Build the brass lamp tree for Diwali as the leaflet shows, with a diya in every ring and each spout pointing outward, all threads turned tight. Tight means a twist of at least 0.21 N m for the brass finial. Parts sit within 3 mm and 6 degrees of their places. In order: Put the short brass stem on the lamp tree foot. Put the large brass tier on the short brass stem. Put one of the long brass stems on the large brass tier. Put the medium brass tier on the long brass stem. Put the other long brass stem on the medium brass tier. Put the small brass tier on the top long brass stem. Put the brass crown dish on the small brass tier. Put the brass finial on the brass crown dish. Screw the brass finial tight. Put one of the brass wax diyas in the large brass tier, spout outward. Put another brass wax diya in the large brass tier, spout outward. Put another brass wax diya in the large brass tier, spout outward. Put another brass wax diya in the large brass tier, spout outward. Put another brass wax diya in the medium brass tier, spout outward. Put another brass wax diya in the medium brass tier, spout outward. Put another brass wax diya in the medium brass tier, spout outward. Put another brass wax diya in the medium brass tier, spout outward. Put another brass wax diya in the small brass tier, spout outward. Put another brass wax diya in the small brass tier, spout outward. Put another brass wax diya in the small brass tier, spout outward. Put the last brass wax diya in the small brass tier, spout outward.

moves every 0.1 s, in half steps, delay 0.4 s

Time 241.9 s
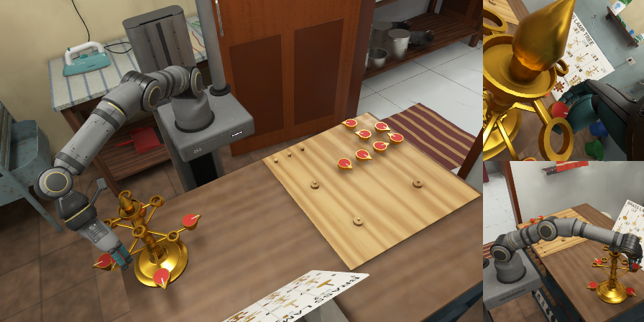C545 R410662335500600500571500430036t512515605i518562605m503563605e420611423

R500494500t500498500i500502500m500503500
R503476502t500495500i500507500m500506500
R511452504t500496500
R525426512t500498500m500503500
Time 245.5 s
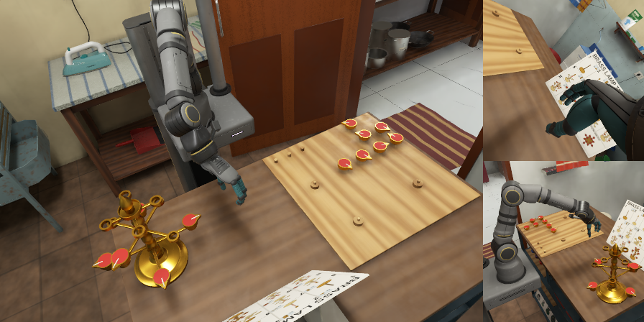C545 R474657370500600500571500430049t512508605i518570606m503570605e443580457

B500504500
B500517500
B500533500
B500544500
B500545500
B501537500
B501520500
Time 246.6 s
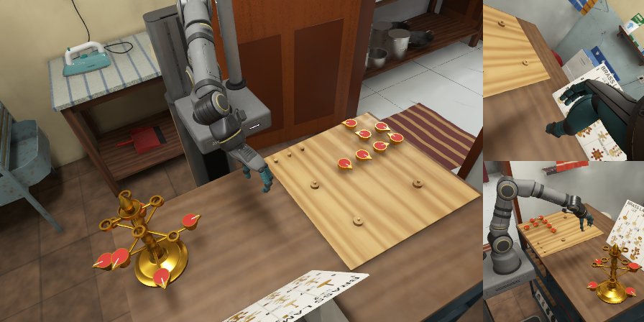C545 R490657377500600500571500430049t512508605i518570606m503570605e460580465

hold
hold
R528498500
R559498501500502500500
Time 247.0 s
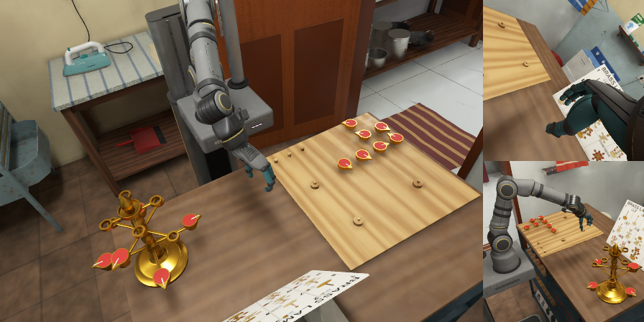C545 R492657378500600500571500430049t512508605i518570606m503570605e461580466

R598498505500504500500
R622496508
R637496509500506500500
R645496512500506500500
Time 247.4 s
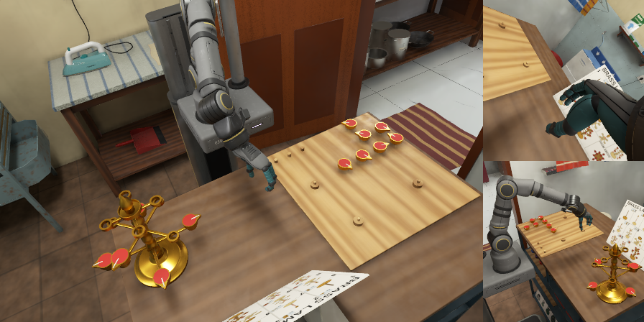C545 R492657378500600500571500430049t512508605i518570606m503570605e461580466

R646502514500508500500
R648506520498508499500
R645510525498508499500
R643516531499510497500
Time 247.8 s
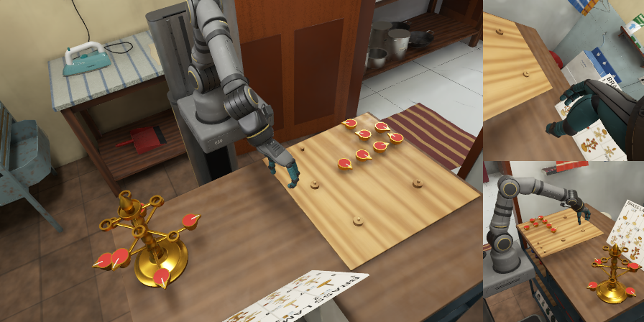C545 R506657379500600500570500429049t512508605i518570606m503570605e466581465

R638524540499512497500
R636532548498514499500
R629540557498516499500
R622548565498518499500
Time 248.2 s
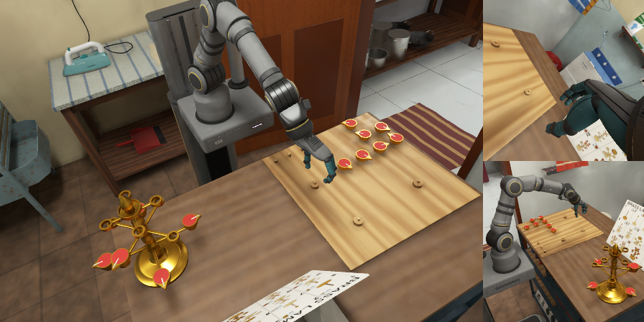C545 R532657382499600500567501426049t512508605i518570606m503570605e476585464

R610558574500518500500e583552552
R598566583500520500500
R588572592498522499500
R581574597498524499500
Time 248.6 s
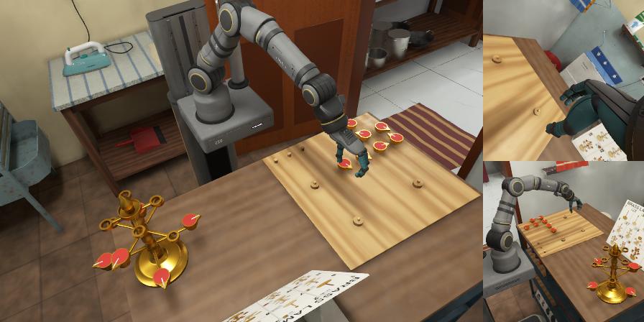C545 R550661387500600500562501422049t512508605i518570606m503570605e488591466

R574576600498524499500
R571574602498526499500
R567570609501528498500
R561562615501530498500
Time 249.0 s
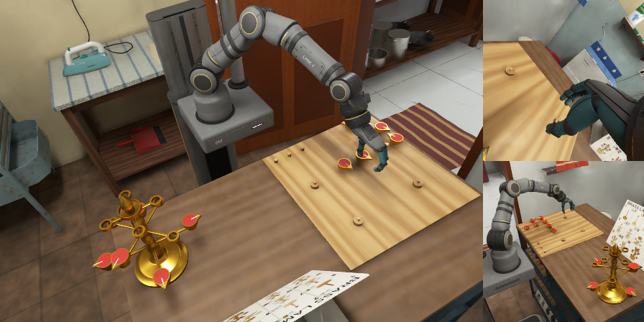C545 R569671400499600501553501415049t512508605i518570606m503570605e501599474

R550550623501534498500
R537538625500536500500
R525534609498532499500
R516534585498526499500
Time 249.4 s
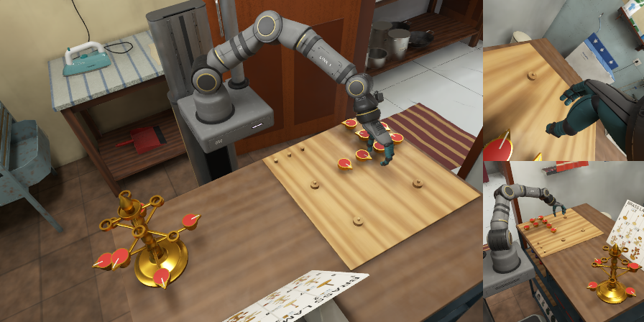C545 R580682414499600500543500410049t512508605i518570606m503570605e510609485

R508528551
hold
hold
hold
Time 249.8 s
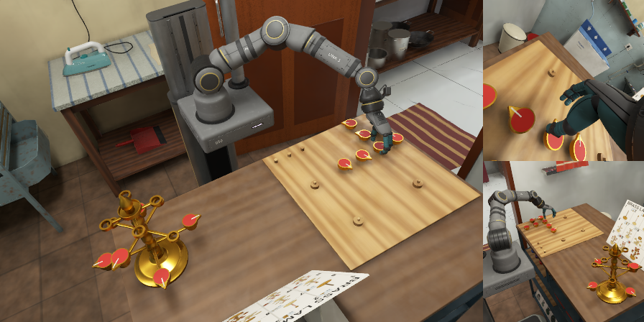C545 R588690435500600500524500403049t512508605i518570606m503570605e514619496

hold
R513514501
R527528506t500502500i500498500m500497500
R531542506t500505500i500496500m500495500
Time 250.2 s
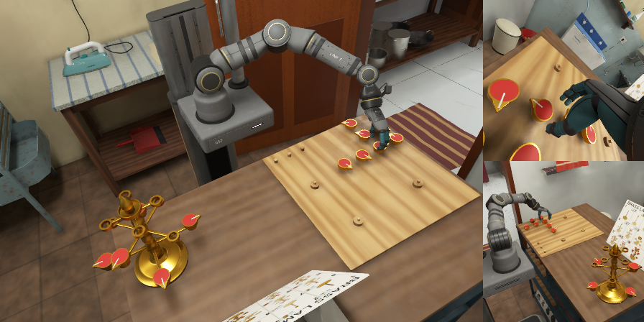C545 R589694441500600500517500402049t512508605i518570606m503570605e515622500

R524544507i500496500m500495500
R512534502t500504500i500495500m500495500
Rt500504500i500495500m500495500
Rt500504500i500494500m500499500
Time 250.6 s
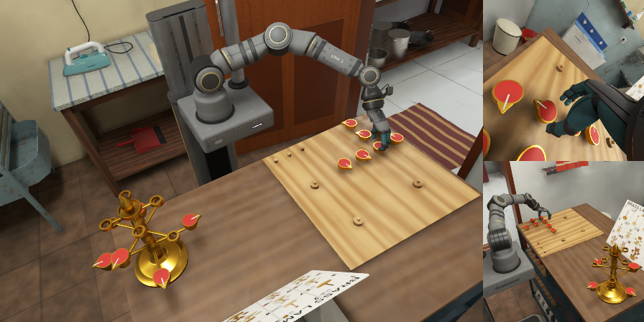C545 R591695442500600500517500402049t512509605i518570606m503570605e516624499

Rt500499500i500494500
Rt501503499i500497499m500498499
Rt501509499i499495499m500495499
Rt501514498i499493499m500495499
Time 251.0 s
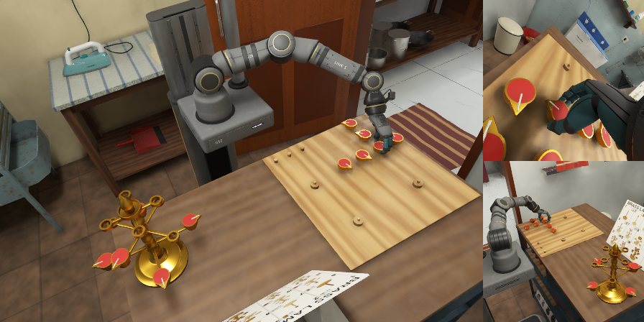C545 R594701443500600500517500402038t512513605i518564606m503564606e517630497

Rt501511498i500495499m500497499
Rt501511498i500494499m501496499
hold
hold
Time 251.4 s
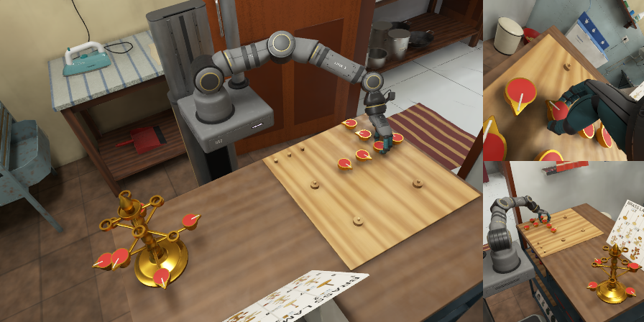C545 R594701443500600500517500402037t512513605i518562605m503563605e517631497

R499496497t500511498i500493498
R499492497t500512498m500495499
R499484497
R496474495i499493499
R487458483500494500500t501513498
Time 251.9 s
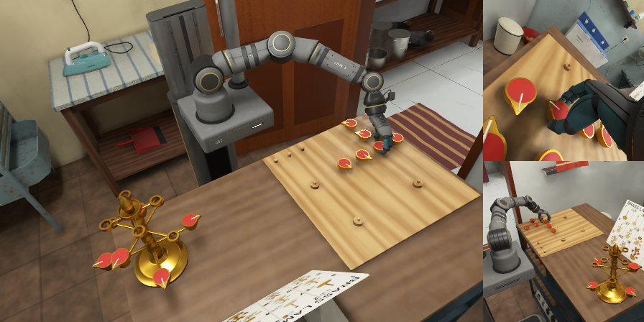C545 R594701443500600500517500402036t513514604i518562605m504563605e517631497

R472440464500486500500
R455424438500476500500i500492499
R437416416500466500500t501514498
R426414403502462501500m500494499
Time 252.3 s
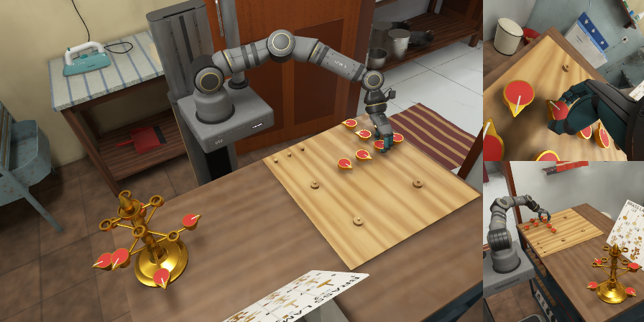C545 R594699442500600500517500402036t512514604i518562605m504563605e517630497

R418414398501460503500
R411420398499464502500i499491498
R401424402500468500500
R392432406500474500500
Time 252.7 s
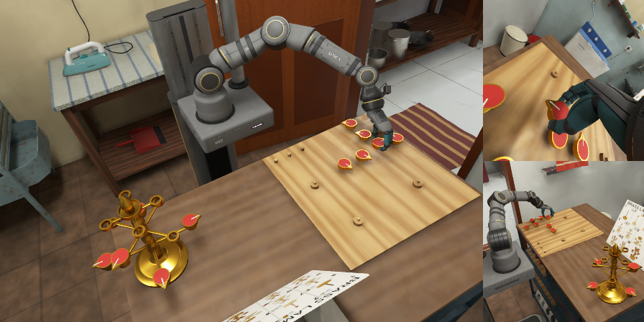C545 R588688433500600500530500405036t512514604i518562605m503563605e514618496

R383438410500478500500
R378446415500484500500
R372452418500488500500
R369458423500490500500
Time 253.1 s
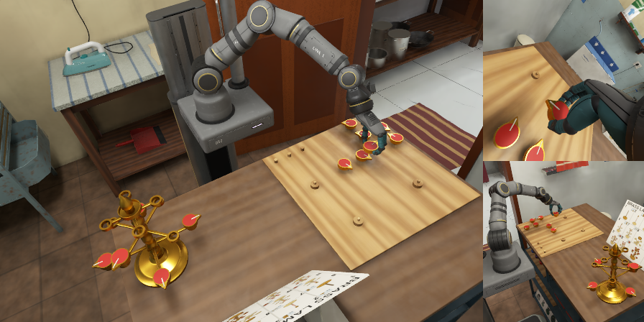C545 R574676418500600500548500412036t512514605i518561605m503562605e505601488

R364462427
R363464429
R360468431501498503500
R359470433
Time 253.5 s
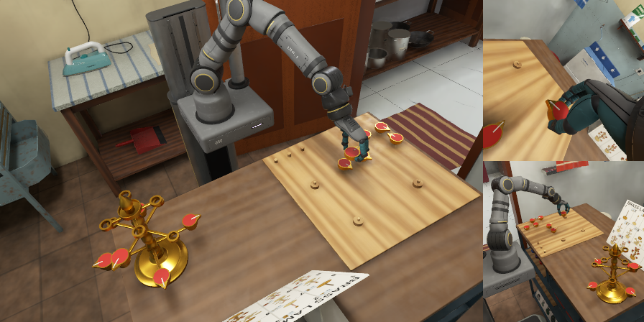C545 R556668405500600500555500417036t512514605i518561605m503562605e492589478

R359472433
R359472433
R359472433500500500500
R358472435
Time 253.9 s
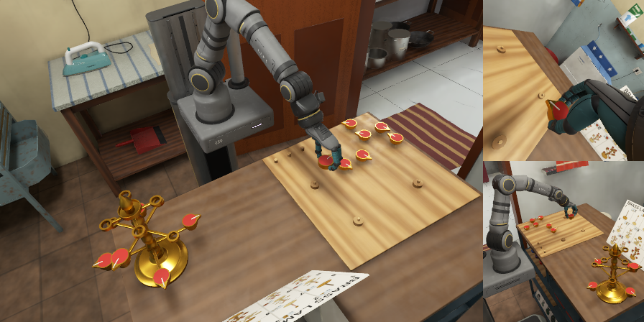C545 R535663394500600500557500418036t512514605i518561605m503562605e478583473

R357474437500498500500e468498484
R355474440500496500500e473500482
R354476445500494500500
R351478450500492500500
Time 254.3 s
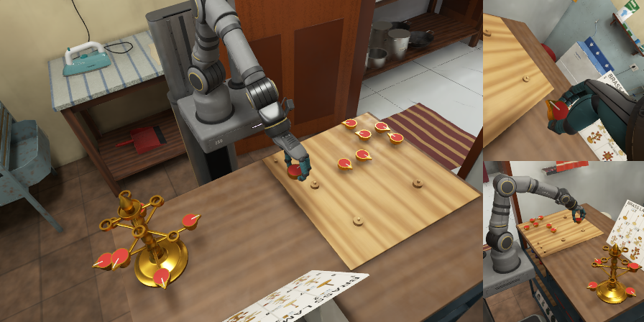C545 R516659385499600500557500418036t512514605i518561605m503562605e468580470

R350482456500488500500
R346486463500484500500
R346488472500480500500
R344494483500474500500
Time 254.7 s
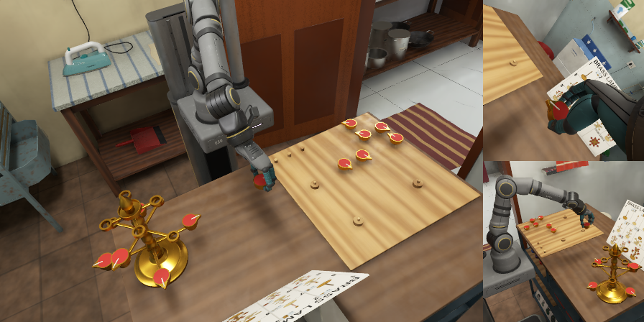C545 R491655375500600500559500419036t512514605i518561605m503562605e463580467

R343498496500468500500
R344506510500462500500
R346510523500458500500
R349514531500454500500
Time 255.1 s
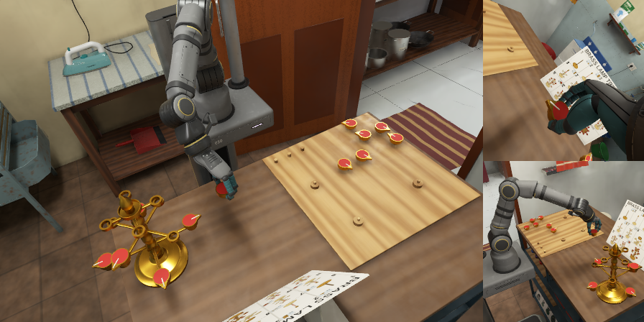C545 R467652370500600500566500425036t512514605i518561605m503562605e459581462

R356518535500454500500
R379526530500460500500
R407532525500470500500
R444526514500482500500
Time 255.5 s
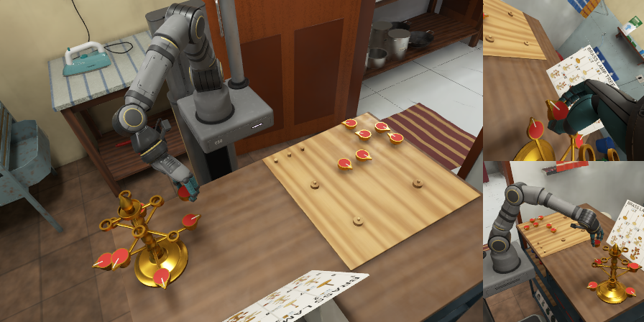C545 R443653371500600500579500439036t512514605i518561605m503562605e452585454

hold
R489506503500496500500
hold
R500500500
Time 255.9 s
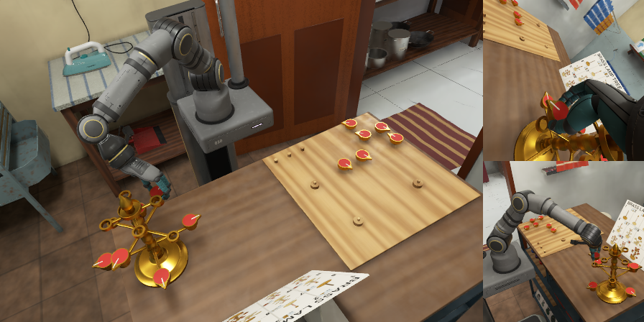C545 R425657376500600500590500457036t512514605i518561605m503562605e444591447

hold
hold
hold
hold
R503498499
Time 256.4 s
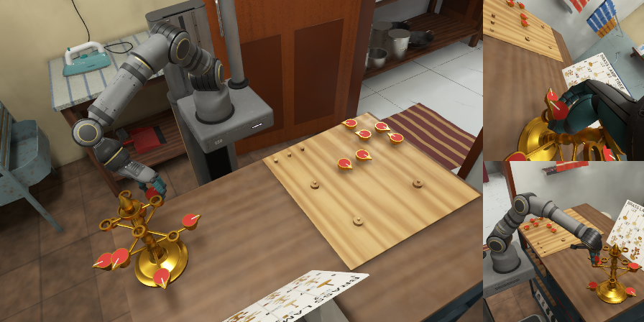C545 R423658376500600500591500459036t512514605i518561605m503562605e442592446

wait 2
R502502501500496500500
R503504502500494500500
R503510502500492500500
R502516501
R502520501e504508489
R500524500
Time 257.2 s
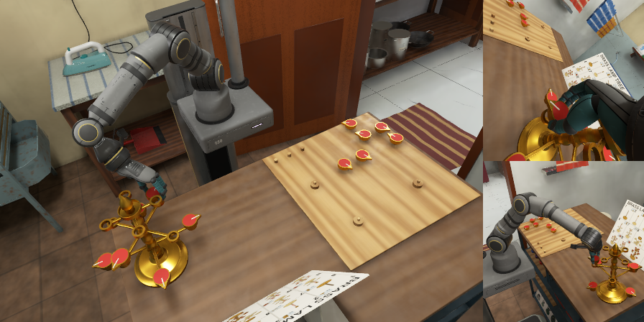C545 R423658376500600500591500459036t512514605i518561605m503562605e442592446

R500518500
hold
hold
hold
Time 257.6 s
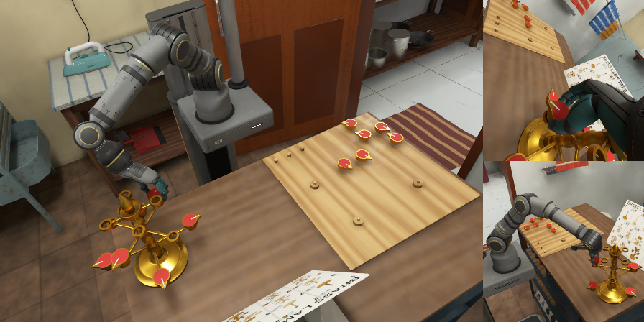C545 R423660377500600500593500462036t512514605i518561605m503562605e442593445

hold
Rt501507499i500496499m500497499
R500498500t500499500i500499500m500499500
Ri500501500m500501500
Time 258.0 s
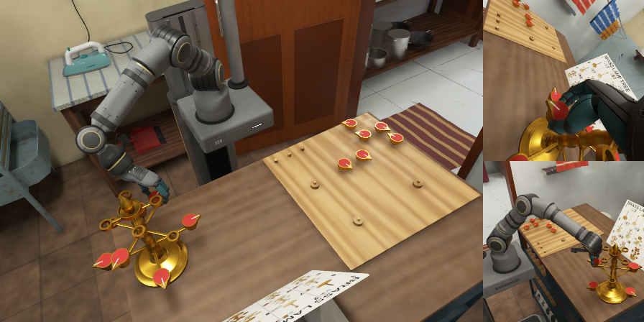C545 R423663377500600500593500463036t513513605i518562605m503563605e442594444

Rt500499500i500502500m500502500
Rt500499500i500503500m500503500
R500494500t500498500i500503500m500503500
R500474500500502500500t500495500i500506500m500506500
R500446500500508500500t500497500
R498416499500518500500
R506398501500528500500
R540412502500536500500
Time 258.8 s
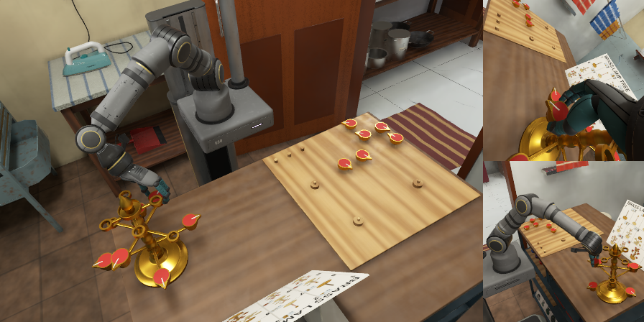C545 R423662377500600500593500463043t512511605i518565605m503566606e442594444

R582442505500542500500
R618484507500542500500
R638514508500538500500
R646534507501534498500
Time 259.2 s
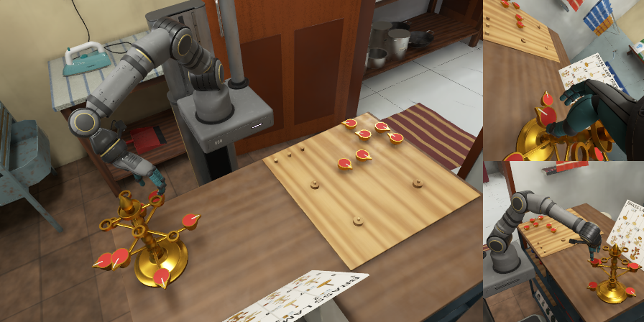C545 R423650377500600500589500454049t512508605i518570605m503570606e443590447

R648544506501530498500
R647552505501528498500
R647556505500528500500
R644558506500526500500
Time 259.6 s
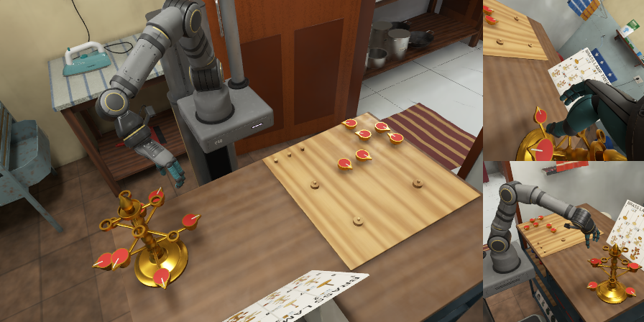C545 R440647378500600500577500436049t512508605i518570605m503570606e450582459

R644558506500526500500
R644556506500526500500
R644558506500526500500
R644558506498526499500
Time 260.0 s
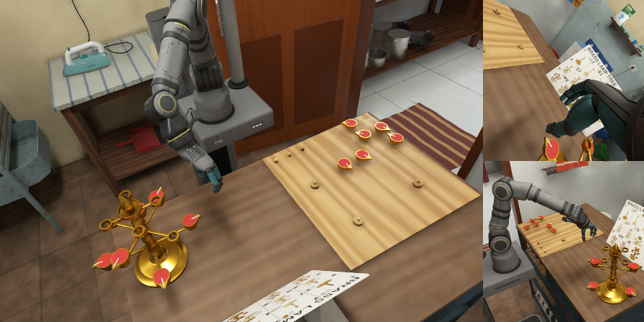C545 R463655378500600500566500425049t512508605i518570605m503570606e455579467

R644558506498526499500
R644558506498526499500
R645556504498526499500
R645558504498526499500
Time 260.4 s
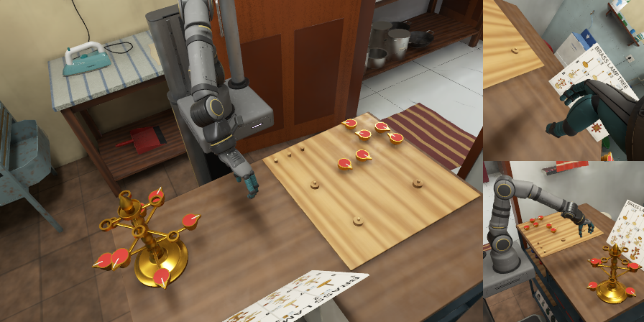C545 R482663379500600501556501417049t512508605i518570605m503570606e460579468

R645556504498526499500e640560513
R646556507498526499500e646576526
R645554512498526499500e644590538
R644554518497526501500e632600548
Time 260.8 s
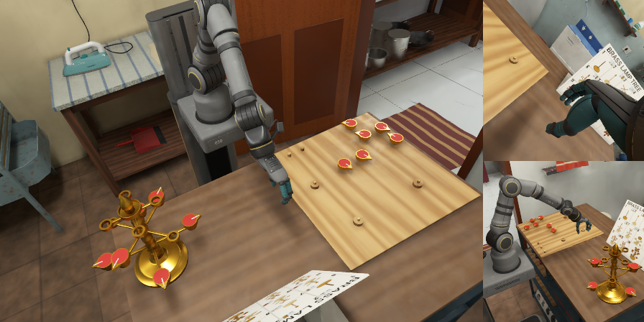C545 R504672380500600501544501410049t512508605i518570605m503570606e471582465

R643552528497526501500e619608554
R639550543498524499500e602610560
R636546557498522499500e583606564
R628540575498520499500
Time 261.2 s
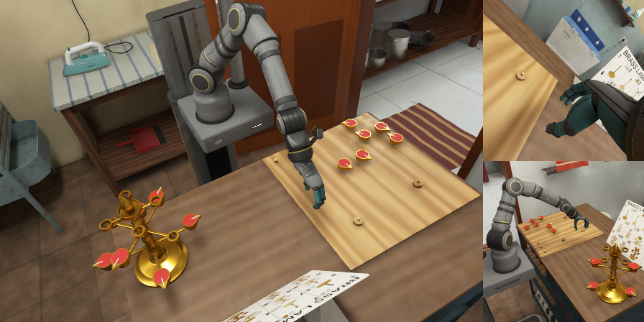C545 R529682381500600501529501404049t512508605i518570605m503570606e492593467

R616532591498518499500
R602524609498514499500
R586516623500512500500
R572506633500508500500
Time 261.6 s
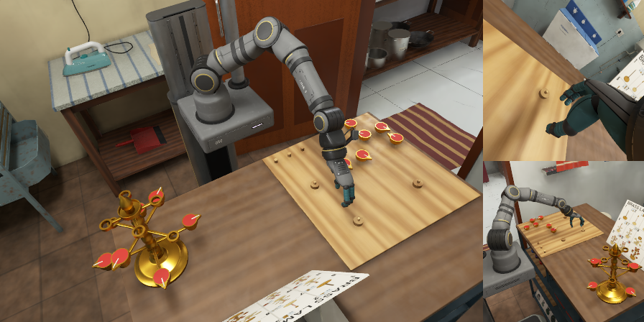C545 R551690387500600500517501401049t512508605i518570605m503570606e509609475

R558500641500506500500
R546494646
R538490648
R532488650
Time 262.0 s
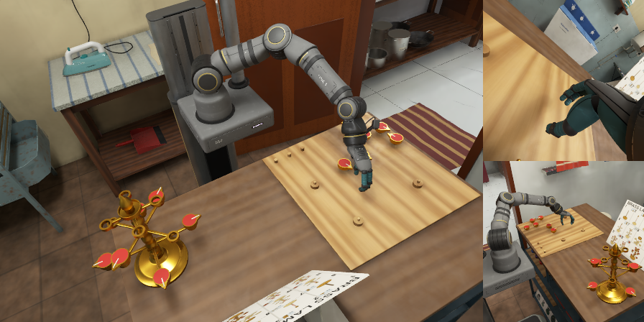C545 R567694404500600500509500400049t512508605i518570605m503570606e515620486

R530486649e474506586
R529488648e472510581
R527492642e474514570
R523504621e481518554
